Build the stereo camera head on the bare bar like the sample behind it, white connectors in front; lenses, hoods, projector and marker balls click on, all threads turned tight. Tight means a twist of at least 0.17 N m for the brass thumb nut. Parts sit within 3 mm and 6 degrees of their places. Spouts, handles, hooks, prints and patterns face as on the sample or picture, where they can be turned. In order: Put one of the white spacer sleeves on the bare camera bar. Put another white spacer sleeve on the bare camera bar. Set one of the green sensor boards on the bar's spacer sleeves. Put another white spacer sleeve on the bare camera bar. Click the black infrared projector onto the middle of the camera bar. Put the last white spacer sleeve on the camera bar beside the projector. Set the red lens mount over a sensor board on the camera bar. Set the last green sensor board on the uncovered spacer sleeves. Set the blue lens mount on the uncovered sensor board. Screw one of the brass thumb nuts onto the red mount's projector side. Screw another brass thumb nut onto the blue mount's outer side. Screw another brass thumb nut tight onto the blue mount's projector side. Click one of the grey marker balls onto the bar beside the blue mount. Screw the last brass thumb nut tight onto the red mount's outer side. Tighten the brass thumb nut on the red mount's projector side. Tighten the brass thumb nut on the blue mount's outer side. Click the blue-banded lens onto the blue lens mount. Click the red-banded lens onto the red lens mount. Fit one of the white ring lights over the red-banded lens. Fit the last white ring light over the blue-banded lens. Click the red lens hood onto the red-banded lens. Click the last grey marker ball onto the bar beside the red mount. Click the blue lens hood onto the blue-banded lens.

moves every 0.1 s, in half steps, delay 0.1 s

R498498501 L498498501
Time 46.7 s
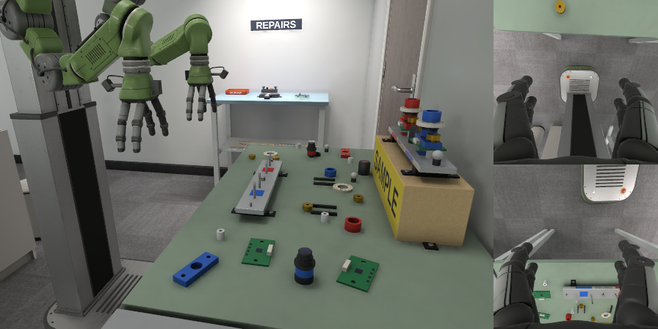C519 R438549447500600500521500598126t518426647i518574647m482574647r482426647e376512483 L463549528500600500479500402126t518574647i518426647m482426647r482574647e403503574

B503498500
B510493500
R500500500 B520486500
B529479499
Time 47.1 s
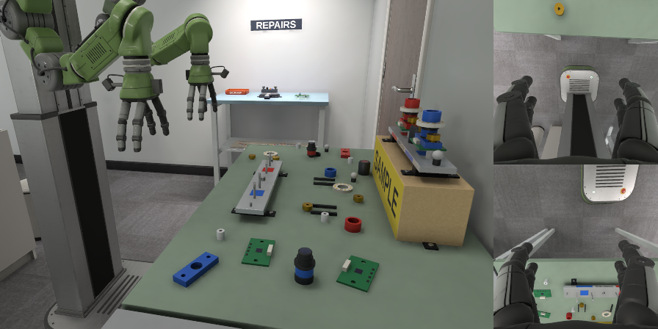C519 R441548445500600500521500598126t518426647i518574647m482574647r482426647e379512480 L465549526500600500479500402126t518574647i518426647m482426647r482574647e407502571

L508504491 B538474499
B545469499
B550465499
B552462499
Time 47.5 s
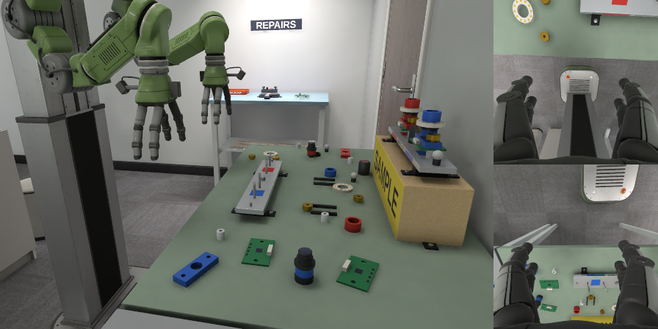C519 R454549429500600500521500598126t518426647i518574647m482574647r482426647e390512468 L479549511500600500479500402126t518574647i518426647m482426647r482574647e418503559

B554462499
B554463499
B551465499
B545468499
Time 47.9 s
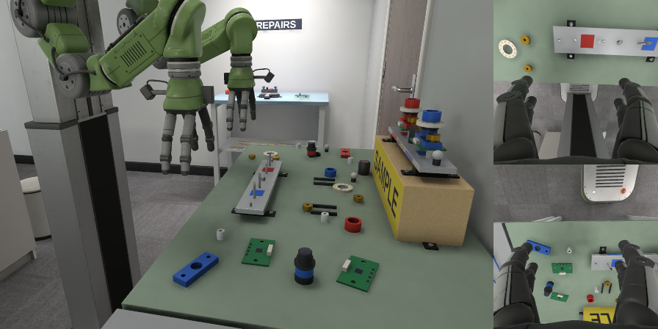C519 R476549406500600500521500598126t518426647i518574647m482574647r482426647e413512443 L501549487500600500479500402126t518574647i518426647m482426647r482574647e441503534

B540472499
B532477499
B523483499
B513490500
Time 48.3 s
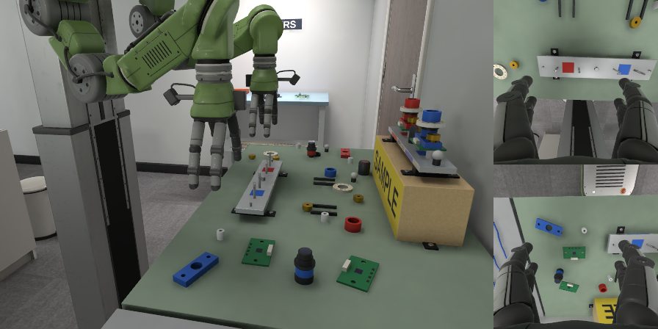C519 R487549392500600501522500598126t518426647i518574647m482574647r482426647e424512430 L513549474499600500478500402126t518574647i518426647m482426647r482574647e453502521

hold
hold
hold
hold
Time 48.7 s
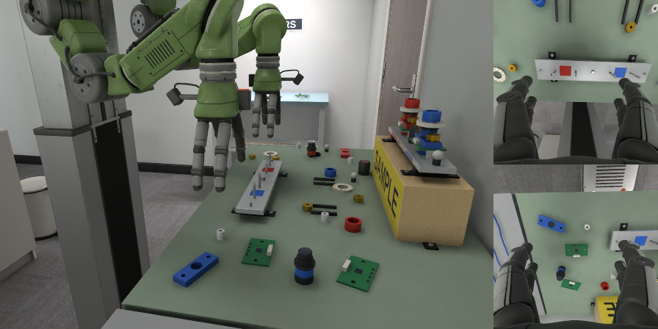C519 R487549392500600500521500598126t518426647i518574647m482574647r482426647e425512429 L512549474500600500478500402126t518574647i518426647m482426647r482574647e454502520

hold
hold
hold
hold
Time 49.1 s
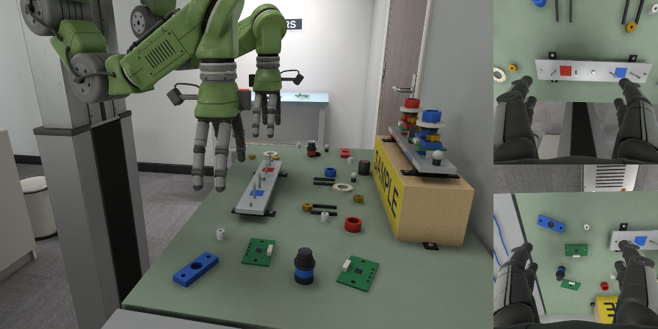C519 R488549392500600500521500598126t518426647i518574647m482574647r482426647e426512429 L513549473500600500478500402126t518574647i518426647m482426647r482574647e454503520

hold
hold
E502505
E510524
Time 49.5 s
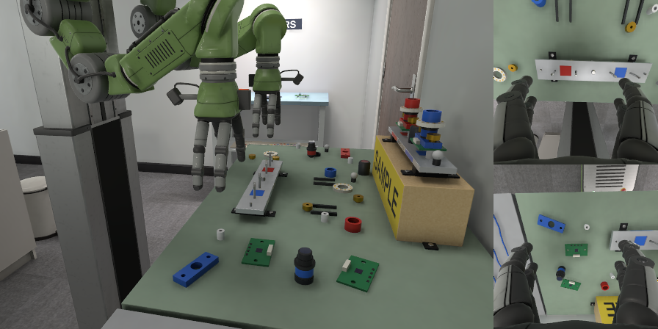C519 R488549392500600500521500598126t518426647i518574647m482574647r482426647e426512429 L513549473500600500478500402126t518574647i518426647m482426647r482574647e454503520

E519548
E525562
E522555
hold
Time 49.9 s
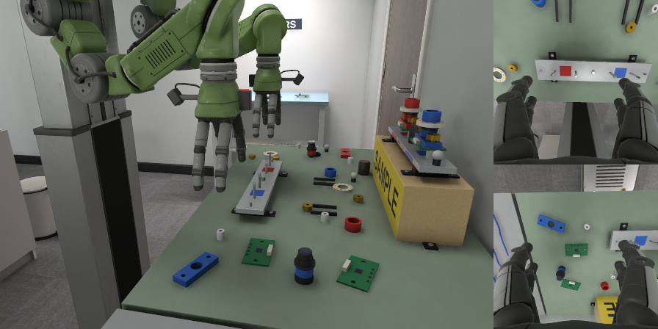C519 R488549392500600500521500598126t518426647i518574647m482574647r482426647e426512429 L513549473500600500478500402126t518574647i518426647m482426647r482574647e454503520

hold
hold
hold
hold
hold
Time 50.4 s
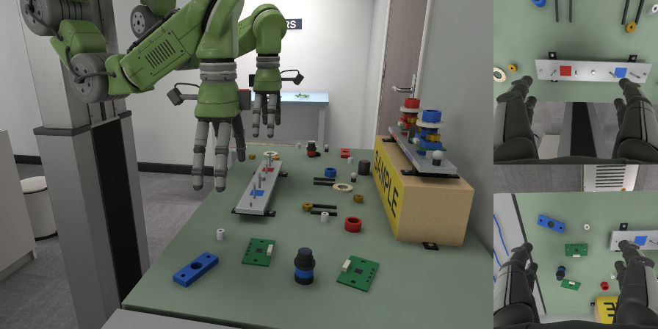C519 R488549392500600500521500598126t518426647i518574647m482574647r482426647e426512429 L513549473500600500478500402126t518574647i518426647m482426647r482574647e454503520

hold
R500498502t500505500i500495500m500495500r500505500 L501500504t500494500i500506500m500506500r500494500
R505498505500498500500t500511500i500489500m500489500r500511500 L504500509500496500500t500489500i500511500m500511500r500489500
R512500510500494498500t500511500i500489500m500489500r500511500e504496499 L515498521500492500500t500489500i500512500m500512500r500488500
R521500512499490496500t500509499i500489499m500489499r500511499e506494499 L524498534500488500500t500491500i500511500m500511500r500489500
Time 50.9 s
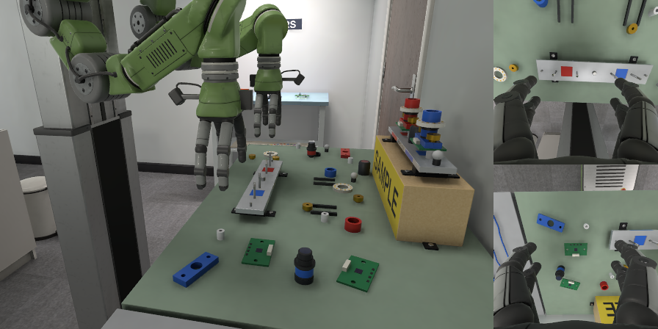C519 R489549392500600500520500598115t518434647i518565647m482565647r482435647e426512429 L514549475500600500480500402115t518565647i518435647m482435647r482565647e454503520

R528500516499488496500t500506500i500489500m500489500r500511500 L530500545500484500500t500494500i500511500m500511500r500489500
R531498518499486496500t500505500i500489500m500489500r500511500 L533500550500482500500t500495500i500511500m500511500r500489500
R533498519499486494500t500506500i500488500m500488500r500512500 L534498554500482500500t500495500i500511500m500511500r500489500
R533498519501486494500t500507500i500489500m500489500r500511500 L534498554502482498500t500493500i500511500m500511500r500489500
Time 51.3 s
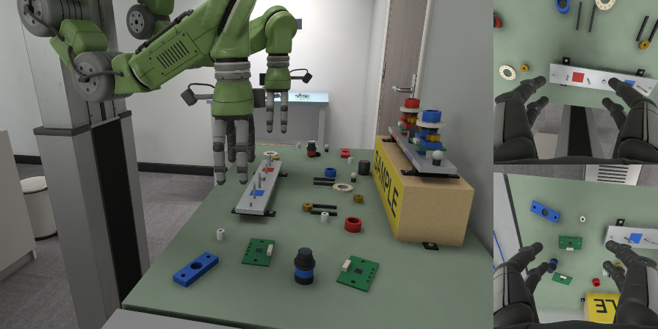C519 R496549396503600499510500600090t518444647i518550647m482550647r482450647e429512427 L522549485499600500494500400090t518556647i518450647m482450647r482550647e456502521

R533498519501486494500t500508500i500489500m500489500r500511500 L532498552502480498500t500492500i500511500m500511500r500489500
R533500519501486496500t500508500i500488500m500488500r500512500 L530498551500480500500t500491500i500511500m500512500r500488500
R532500517499486496500t500509500i500488500m500488500r500512500 L528500553500482500500t500491500i500512500m500512500r500488500
R532498517499486494500t500509500i500488500m500488500r500512500 L526500554502482500500t500491500i500512500m500512500r500488500
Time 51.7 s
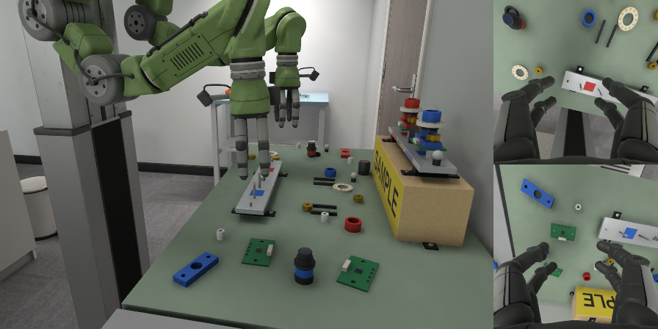C519 R504549400506600500499500600066t518455647i518536647m482536647r482464647e433513426 L529549497499600499508499400066t518545647i518463647m482464647r482536647e458502522

R533498519501486494500t500509500i500488500m500488500r500512500 L524498554502482498500t500492500i500512500m500512500r500488500
R535498519501486494500t500511500i500489500m500489500r500511500 L524498554502480498500t500490500i500512500m500511500r500489500
R533502519501486494500t500512500i500494500m500494500r500506500 L522504553502480500500t500488500i500506500m500506500r500494500
R532508517501486496500t500512500i500496500m500496500r500504500 L520508553500482500500t500488500i500504500m500504500r500496500
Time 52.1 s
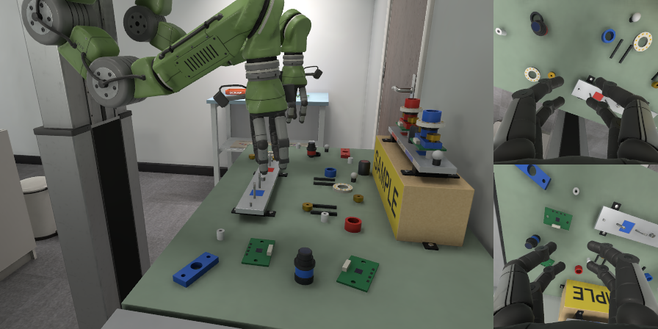C519 R511549403509600501490500600042t518466647i518524647m482524647r482476647e436514426 L534549507500600500521500402043t518535647i518476647m482475647r482525647e460502523

R532518517501486496500t500502499i500497499m500497499r500503499 L518518553500482500500t500497499i500503499m500503499r500497499
R534524517501486494500t500508497i500485495m500485495r500515495 L518526553502480500500t500492497i500515495m500515495r500485495
R534530517501486494500t500503500i500499500m500499500r500501500 L516532554502480500500t500497500i500501500m500501500r500499500
R533532519501486494500t500503501i500503501m500503501r500497501 L516534554500482498500t500497501
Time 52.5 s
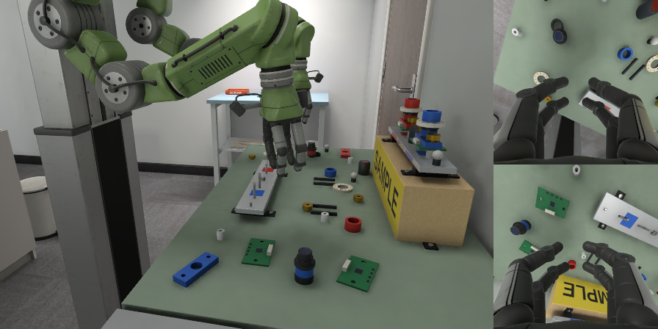C519 R520555408513599503478500598022t518477645i518515644m482515644r482485644e441517425 L539555519499600500536500407022t518523645i518485645m482485645r482515645e463504524

R533534519501486494500t500502501 L514534554500482498500t500500501i500495502m500495502r500505502
R532534517501486496500 L512534555502480500500t500498501i500497501m500497501r500503501
R532534517503486495500 L510534555502480500500t500498500
R532534517503486493500 L508536554502482500500
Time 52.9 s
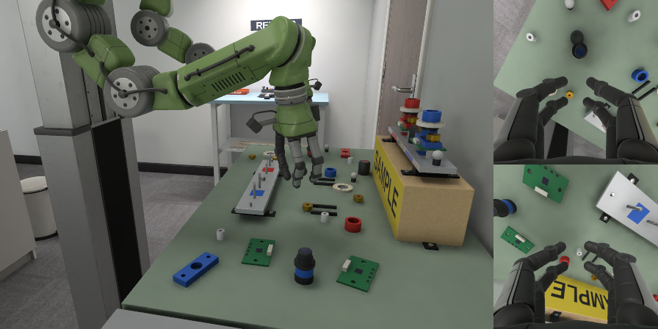C519 R526561411515599505469500595027t518478646i518521646m482521646r482479646e444519425 L542562530499600500547500412027t518523647i518479647m482480647r482520647e465507526

R532534517501486494500 L506534554500482498500m500499500r500501500
R532532517501486494500 L506534554500482498500
R532534517503486495500 L504534554502482500500
R532534517503486495500 L502534555502480500500
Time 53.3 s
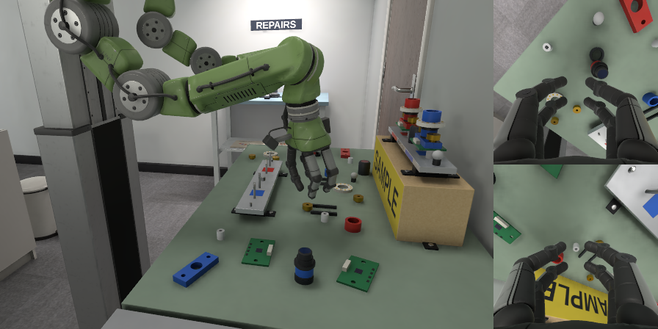C519 R535570416518598509458500591027t518479646i518521646m482521646r482479646e449520425 L544570543499600500560500420027t518522647i518479647m482478647r482522647e468510529

R532534516501486494500 L502534555502480498500
R532534516501486494500 L502534555502482498500
R530530514503488495500 L498530548500484500500
R525524513503490495500 L496526540500486500500
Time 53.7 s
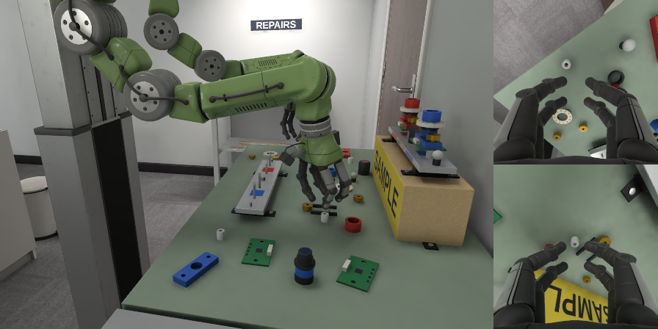C519 R542578419520597512449500586027t518479646i518521646m482521646r482479646e454521424 L544578554500600500571500429027t518522647i518479647m482478647r482522647e470512533

R514516509502492498500 L498516527502490500500
R505508505 L497508515
R500502500
Re498488500
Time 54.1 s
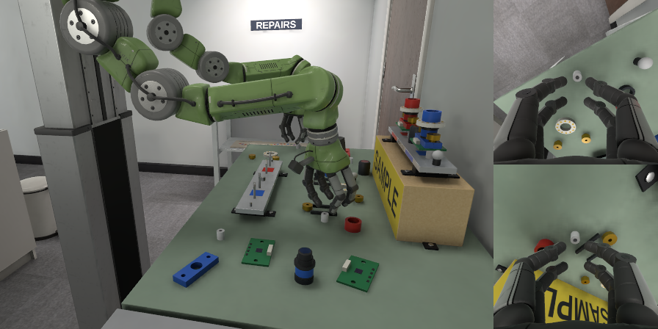C519 R545580421520597513446500584027t518479646i518521646m482521646r482479646e456520424 L544581558500600500574500432027t518522647i518479647m482478647r482522647e471513534

L498498498
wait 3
L498498498
R498496498
hold
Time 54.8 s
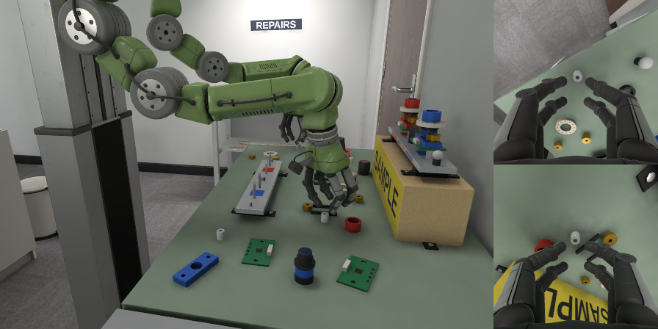C519 R545580420520597513446500584027t518479646i518521646m482521646r482479646e456520424 L544581558500600500574500432027t518522647i518479647m482478647r482522647e471513534

hold
hold
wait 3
R498504500 L498502498
R500510500500500498500 L500510498
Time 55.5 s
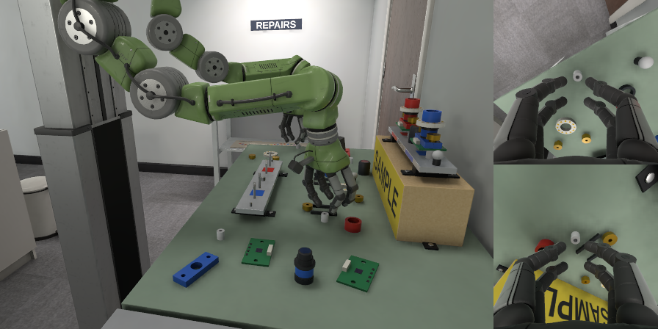C519 R545580420520597513446500584027t518479646i518521646m482521646r482479646e456520424 L544581558500600500574500432027t518522647i518479647m482478647r482522647e471513534

R500520502 L502520498
R500526502t500502500i500498500m500498500r500502500 L502528498t500497500i500503500m500503500r500497500
R498524500t500507500i500496500m500496500r500504500 L502524498500498498500t500495500i500506500m500506500r500494500
R498516500i500496500m500496500r500504500 L498516498t500495500
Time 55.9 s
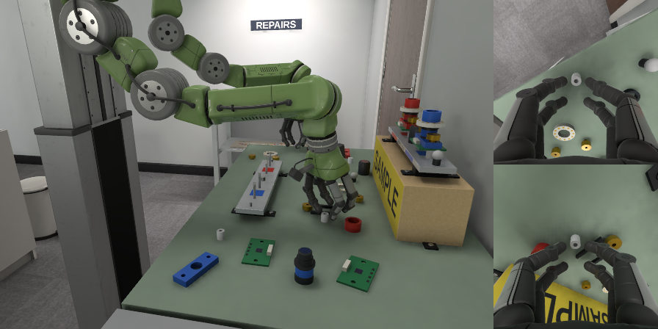C519 R545585421521597513446500584022t518481646i518520646m482520646r482480646e456520424 L545586558500600500574500433022t518519647i518481647m482481647r482519647e472515534

Ri500496500m500496500r500504500 Lt500495500i500506500m500506500r500494500
Rt500504500i500496500m500496500r500504500 Lt500495500i500505500m500505500r500495500
Ri500496500m500496500r500504500 Lt500496499i500506498m500506498r500494498
Rt500499500i500499500m500499500r500501500 Lt500492496i500514494m500513494r500487494
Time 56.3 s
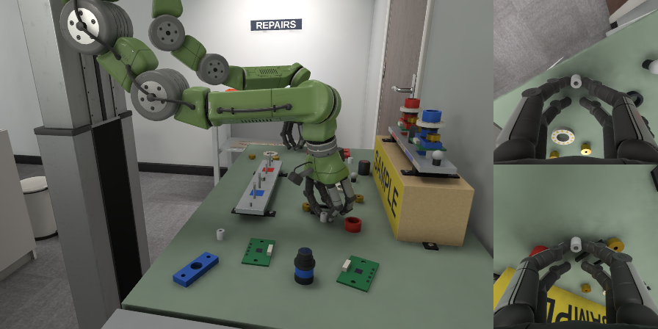C519 R545586421521597513446500584013t518487646i518516646m482515646r482485646e456521424 L545587558500600500574500433012t518514647i518486647m482487647r482513647e471515534

Rt500503499i500493498m500494498r500506498 Lt500488494i500519491m500517492r500483492
Rt500508496i500487495m500488495r500512495 Li500517492m500513494r500487494
Rt500512495i500483493m500485493r500515493 Lt500488495i500518492
Rt500510496i500486494m500487495r500513495 Lm500511495r500489495
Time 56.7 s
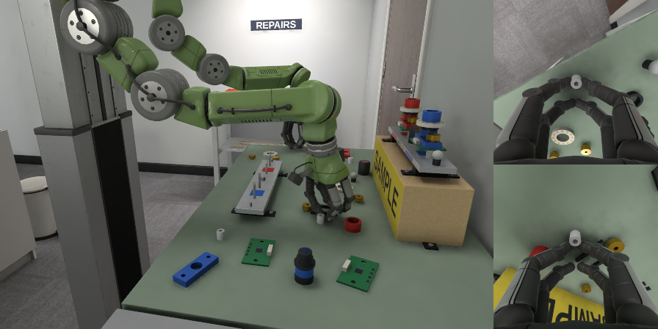C519 R545586421521597513446500584000t518492644i518508644m482507643r482493643e456521424 L545587558500600500574500433009t518513646i518488646m482494643r482506643e471515534

Rt500508497i500489495m500489495r500511495 Lt500488495
Rt500494503i500507504m500507504r500493504
Rt500494503m500506504r500494504
hold
Rm500502501r500498501
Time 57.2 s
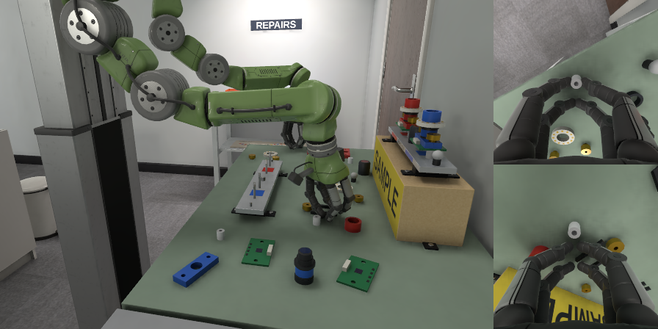C519 R545586421521597513446500584007t518488647i518511646m482511647r482489647e456521424 L545587558500600500574500433009t518513646i518488646m482494643r482506643e471515534

Rm500501500r500499500
Rt500498500i500503500m500502500r500498500
Rt500493500i500510500m500508500r500492500 L498492498
R498500498500502500500t500491500i500512500m500510500r500490500 L498480498
Ri500508500m500508500r500492500 L496452491
R498498498500498500500t500496500 L492424481
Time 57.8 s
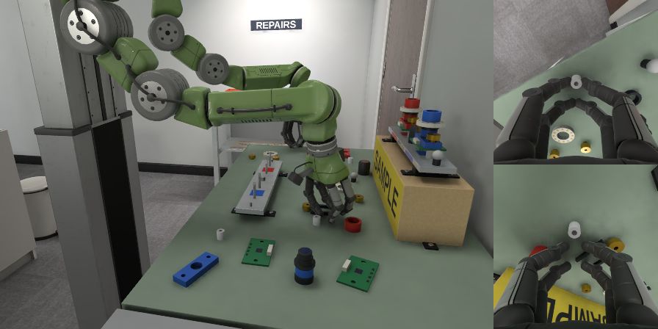C519 R545586421521597513447500585023t518481646i518520646m482519647r482481647e456521424 L544584558500600500574500433009t518513646i518488646m482494643r482506643e471514533

R498496498i500502501 L478412456500496500500
R498492498 L465412426500492500500
R496480499500504500500i500500501 L455434399500490500500
R495470497498510502500i500499500 L451462386498488500500
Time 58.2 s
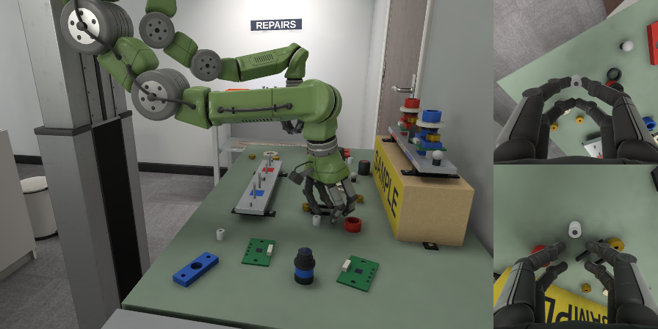C519 R545585421520597513446500584028t518478647i518523647m482522647r482478647e456520424 L541568549501600501576499435009t518513646i518488646m482494643r482506643e465511530

R492472493496520509500 L447484381498488502500
R490482490495532513500 L447494379498488502500
R489492486494542518500 L447500379498488500500
R486496483493548522500 L447502381498488500500
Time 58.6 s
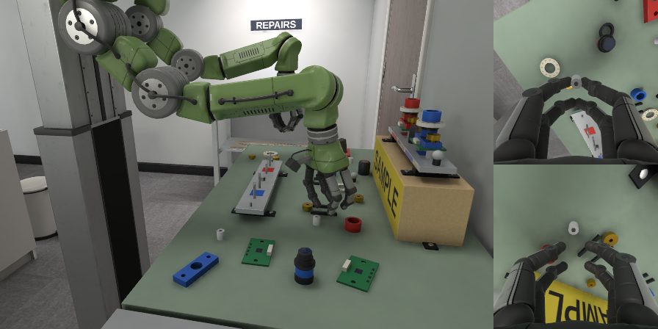C519 R543580419515599506463500593028t518478647i518522647m482522647r482478647e458519425 L529563521501600501582500443009t518513646i518488646m482494643r482506643e451512525

R486496485495544522500 L445502381498486500500
R489498486496536517500 L445502381498486500500
R492498492498524511500 L450502392498490500500
R495498497499514506500 L460504409498492500500
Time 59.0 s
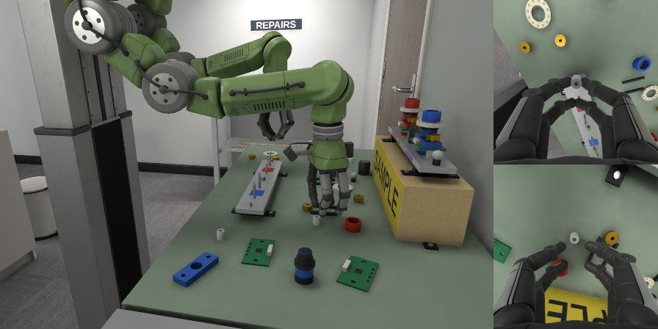C519 R541580415502600500492500600028t518478647i518522647m482522647r482478647e463516425 L518563496502600501587499451009t518513646i518488646m482494643r482506643e447514525

R498500498 L470512439498494502500
R498500500 L483518467498496502500
L493514487
hold
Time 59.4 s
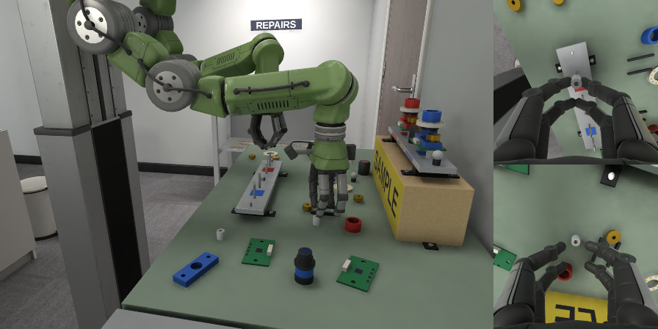C519 R541580415500600500496500600028t518478647i518522647m482522647r482478647e464516424 L513566485501600502589500454009t518513646i518488646m482494643r482506643e448516525

hold
L498498500
hold
hold
hold
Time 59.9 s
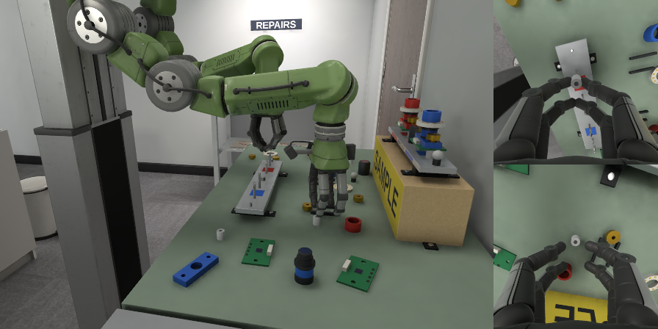C519 R541580415501600500495500600028t518478647i518522647m482522647r482478647e463516424 L513566485501600501589500454009t518513646i518488646m482494643r482506643e448516525

hold
hold
R496500501
hold
R498498500
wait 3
R498504500 L500504500498500500500
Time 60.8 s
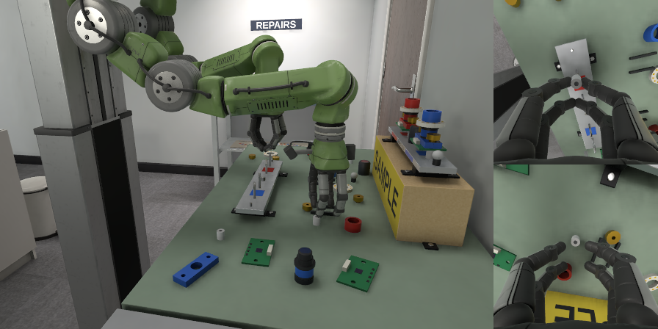C519 R540580415501600500495500600028t518478647i518522647m482522647r482478647e463516424 L513566485501600501589500454009t518513646i518488646m482494643r482506643e448516525

R498510500 L500508500
R498522500 L500510502
R500528500t500503500i500496500m500496500r500503500 L498512502
R500522500500500500500t500508500i500494500m500494500r500506500 L498512500
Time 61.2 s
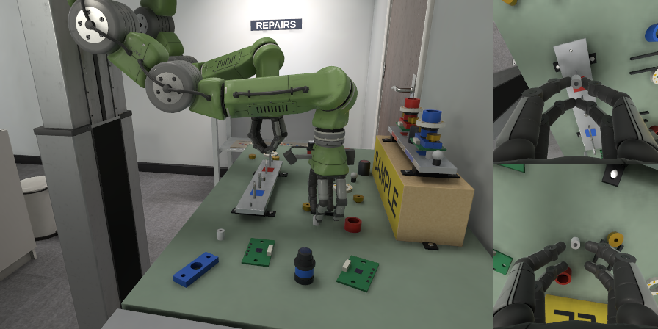C519 R541584415500600500495500600026t518479647i518521647m482521647r482479647e464517424 L514569485500600500589500454009t518513646i518488646m482494643r482506643e448516525

R498514500t500505500i500494500 L498510500
R498506500t500505500i500494500m500494500r500506500 L498506500
Rt500501500i500497499m500498499r500502499
Rt500505498i500492497m500492497r500507497
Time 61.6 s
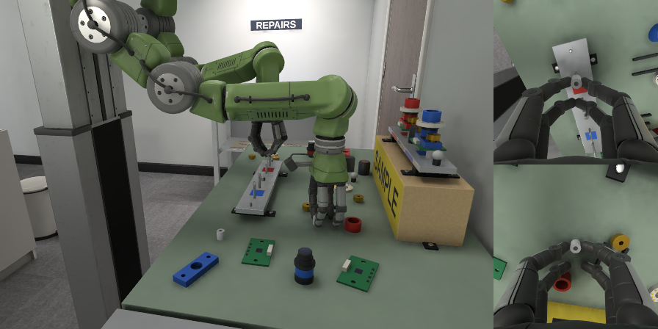C519 R541587415500600500496500600014t518485647i518515647m482514647r482485647e464517424 L514570485500600500589500454009t518513646i518488646m482494643r482506643e448517525

Rt500510496i500485494m500486494r500514494
Rt500514494i500481491m500481492r500519492
Ri500482492m500486494r500514494
Rt500513495i500482492
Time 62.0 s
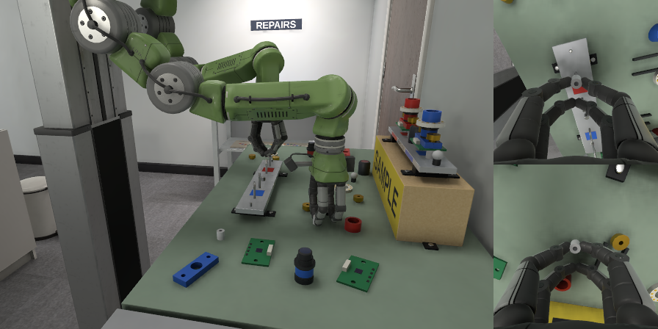C519 R541587415500600500495500600009t518487646i518512646m482505643r482494643e464517424 L514570485500600500589500454009t518513646i518488646m482494643r482506643e448517525

hold
L498500500
L496506501
L498514500
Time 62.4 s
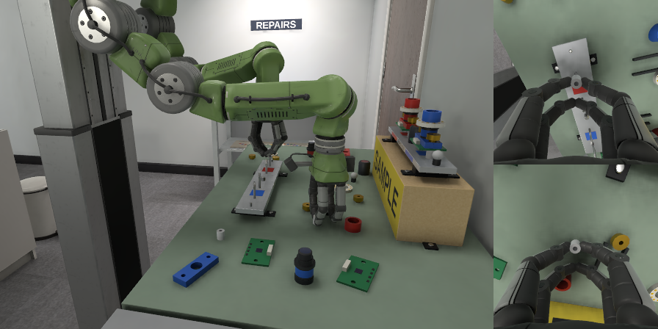C519 R541586415500600500495500600009t518487646i518512646m482505643r482494643e464517424 L514570485500600500589500454009t518513646i518488646m482494643r482506643e448517525

Ri500483493m500490496r500510496 L498520500
L498526500
L498526500
Rt500511495i500484493m500492496r500509496 L498524500
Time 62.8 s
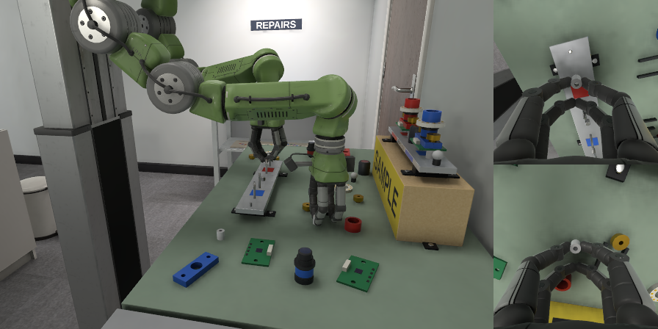C519 R541586415500600500495500600009t518488646i518513646m482505644r482494644e464517424 L514576485500600500589500454009t518513646i518488646m482494643r482506643e448519525

Rt500510496i500485494m500493497r500507497 L498518500
Rt500509496i500486494m500494497 L498514500t500491496i500514494m500508496r500492496
R498488500r500506497 Lt500497499i500505499m500503499r500497499
R497474503500498500500i500487495m500495497 Lt500501500i500499500m500499500r500501500
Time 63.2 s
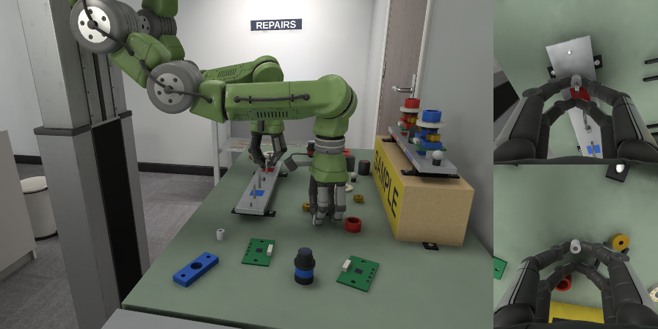C519 R541586415500600500496500600010t518487646i518513646m482506644r482494644e464517424 L514579485500600500589500454010t518513646i518487646m482494643r482506643e448520525

R487446507500492500500 Lt500501500i500499500m500499500r500501500
R474420514500480500500 Lt500502500i500498500m500498500r500502500
R446408532498456500500i500486494m500494497 Lt500502500i500498500m500498500r500502500
R417416549498434500500 Lt500504500i500495500m500493501r500507501
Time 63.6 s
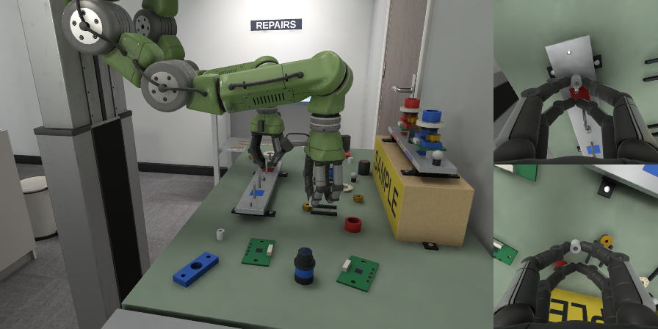C519 R537573417501600500484500599010t518487646i518513646m482506644r482494644e461516425 L514579485500600500589500454014t518516646i518485647m482492644r482508644e447520525

R395446562498416502500t500510496i500485494m500493497r500507497 L496496501m500491502r500509502
R388474568498408502500 L498488500m500491502r500509502
R395494562498412502500 L500468500i500498500
R411504552500424502500 L500452500t500501500m500496501r500504501
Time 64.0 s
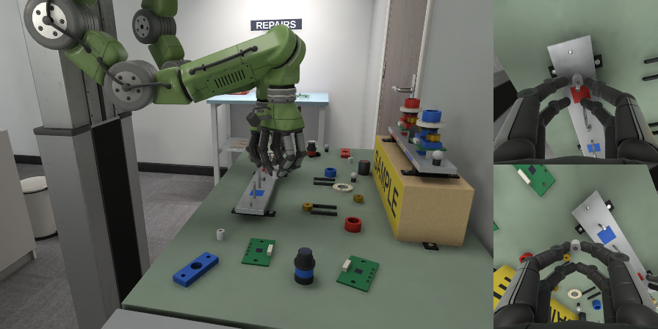C519 R515563430502600499431502572010t518487646i518513646m482506644r482494644e442516429 L513578485500600500589500454022t518519646i518481647m482483646r482517646e447519525

R440514536500450502500 L500452500
R467518519500474502500 L500464500
R487514507500488502500 L500480500
L498492500
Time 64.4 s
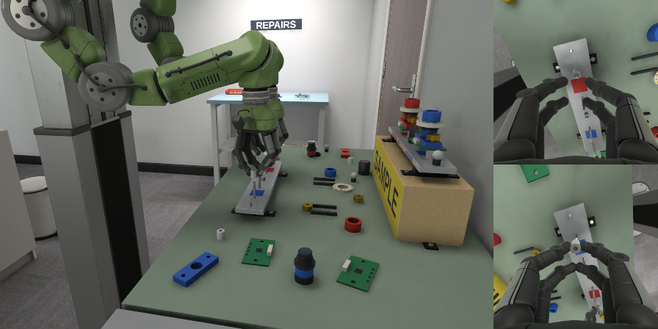C519 R505566436502600499411502546010t518487646i518513646m482506644r482494644e428517429 L514568485501600500589499454024t518520646i518480647m482481646r482519646e448517525

hold
hold
hold
hold
hold
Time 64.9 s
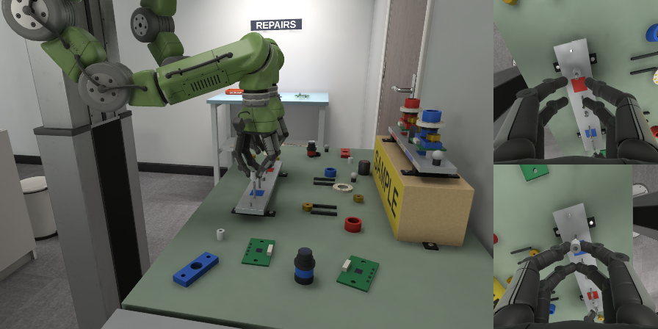C519 R505567436501600499411501546010t518487646i518513646m482506644r482494644e428517429 L513568485501600500589500454024t518520646i518480647m482481646r482519646e448516525

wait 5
R500500500
R500504500
R500508500
R500510500
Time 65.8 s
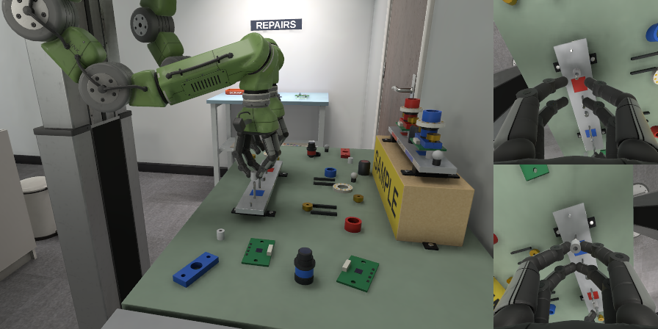C519 R505567436501600499411501546010t518487646i518513646m482506644r482494644e429517429 L513568485500600500589500454024t518520646i518480647m482481646r482519646e448516525

R498510500
R498510498
R498506500
hold
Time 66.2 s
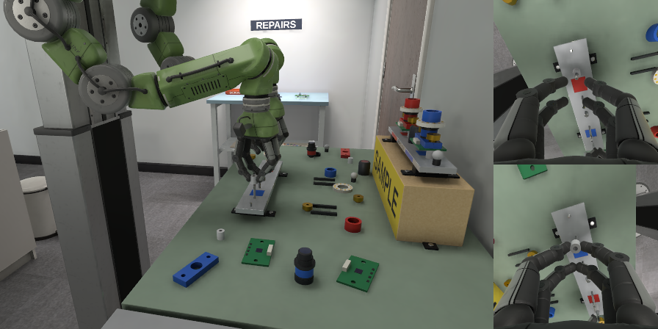C519 R505569436501600499411501546010t518487646i518513646m482506644r482494644e428518429 L513568485500600500589500454024t518520646i518480647m482481646r482519646e448516525

hold
hold
R498506500
R498514500
R498520500
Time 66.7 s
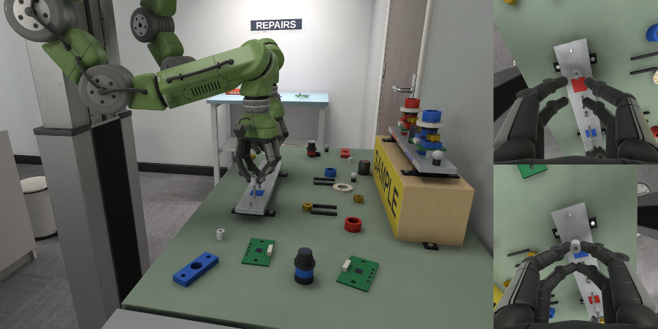C519 R505571436501600499411501546010t518487646i518513646m482506644r482494644e428518429 L513568485500600500589500454024t518520646i518480647m482481646r482519646e448516525

R498526498
R498526500
R498524500
R498518500
